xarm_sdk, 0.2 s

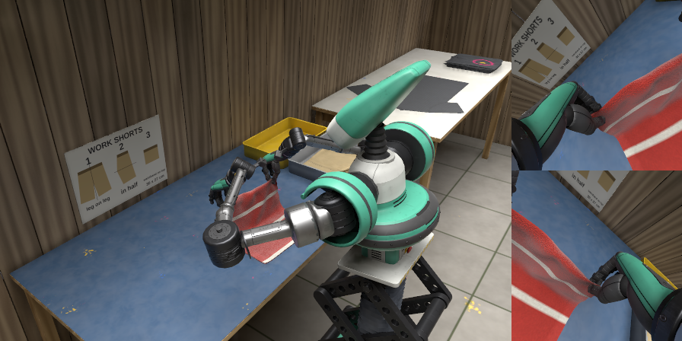R 501 -103 137, 0 1 -100, 100 7 0, 2, tips 17 35 125, 22 51 126, 6 53 125, -12 47 121, -28 49 109. L 516 124 140, 1 0 -100, -99 14 -1, 1, tips 16 -33 125, 21 -49 125, 2 -49 126, -12 -47 122, -27 -85 110. Base. Camera -410 1087 1035, 55 -67 -50, -78 -63 -3
right.set_servo_cartesian([500.5, -103.2, 136.7, -179.9, -0.4, 93.8])
right.set_gripper_position(20)
right.move_thumb(17.2, 35.1, 124.7)
right.move_index(21.8, 51.5, 126.0)
right.move_middle(5.7, 53.0, 124.8)
right.move_ring(-12.4, 46.9, 121.3)
right.move_little(-27.6, 49.0, 109.3)
left.set_servo_cartesian([516.2, 124.4, 140.4, -179.6, -0.1, -98.0])
left.set_gripper_position(12)
left.move_thumb(15.7, -32.6, 124.5)
left.move_index(21.5, -48.9, 125.2)
left.move_middle(1.7, -49.0, 126.2)
left.move_ring(-12.5, -46.9, 121.5)
left.move_little(-27.3, -84.7, 109.7)
base.move(0.0, 0.0, 0.0)

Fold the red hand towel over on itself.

right.set_servo_cartesian([504.2, -103.5, 128.3, -179.6, -0.1, 93.9])
right.set_gripper_position(0)
right.move_thumb(21.2, 76.6, 102.5)
right.move_index(18.0, 26.7, 113.4)
right.move_middle(5.1, 41.3, 118.9)
right.move_ring(-12.4, 46.6, 121.1)
right.move_little(-28.0, 48.4, 109.3)
left.set_servo_cartesian([519.2, 124.8, 131.1, -179.6, -0.1, -98.0])
left.set_gripper_position(0)
left.move_thumb(20.1, -72.9, 103.3)
left.move_index(17.6, -24.9, 113.2)
left.move_middle(5.6, -36.4, 119.3)
left.move_ring(-12.5, -46.9, 121.6)
base.move(0.1, 0.0, 0.0)
